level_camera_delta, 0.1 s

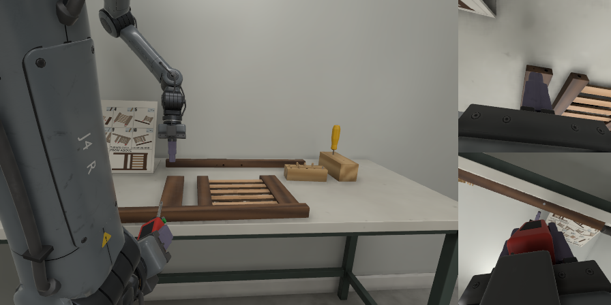R -130 286 439, 4 23 97, -86 50 -9, 46. L -194 271 932, 3 97 -25, 99 0 13, 0. Base. Camera 349, 1 25 97, 100 -4 0

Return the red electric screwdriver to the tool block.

R502500501500500500490 L502500501500500500501 B520497504
